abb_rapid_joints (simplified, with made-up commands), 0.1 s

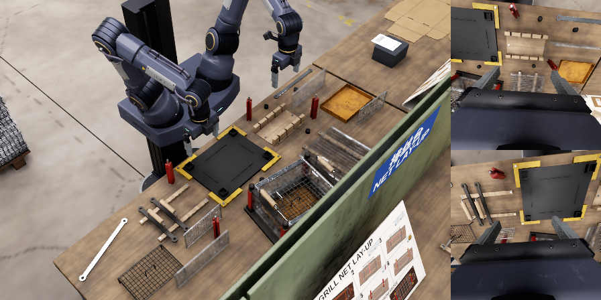R joints -7 9 1 109 -22 67 18, 386 -223 229, 0 0 -100, 0 100 0, 110. L joints -15 11 0 100 -20 75 22, 405 187 274, 0 0 -100, 0 100 0, 110. Torso joints 530. Base. Camera 1244 -926 1430, -48 46 -75, 71 70 -4
T_ROB_R: MoveAbsJ [-6.9,9.0,1.2,109.1,-21.9,66.5,17.7], v10, fine, tool0;
T_ROB_R: g_MoveTo 110.0;
T_ROB_L: MoveAbsJ [-15.3,11.2,0.1,100.3,-20.0,75.0,21.8], v10, fine, tool0;
T_ROB_L: g_MoveTo 110.0;
Set_torso [530.4];
Set_base [0.0,0.0,0.0];

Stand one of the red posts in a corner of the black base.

T_ROB_R: MoveAbsJ [-6.8,8.5,1.2,109.3,-21.9,66.7,17.0], v20, fine, tool0;
T_ROB_L: MoveAbsJ [-15.2,11.1,0.1,100.1,-20.0,75.2,21.1], v10, fine, tool0;
